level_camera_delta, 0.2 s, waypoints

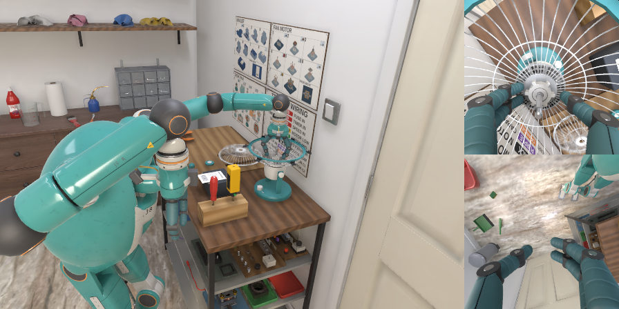R -101 435 535, 0 100 -1, -4 1 100, 28, tips 0 -23 146, 12 22 147, -12 22 146. L 212 626 1279, 0 100 1, -99 0 17, 56, tips 0 38 145, 12 -35 147, -12 -36 147. Base. Camera 821, 1 44 90, 100 -3 0

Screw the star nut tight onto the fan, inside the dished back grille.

R500500500500500500501t500500500i500500500m500500500 L500500500500500500503t500502500i500498500m500498500 B500500500
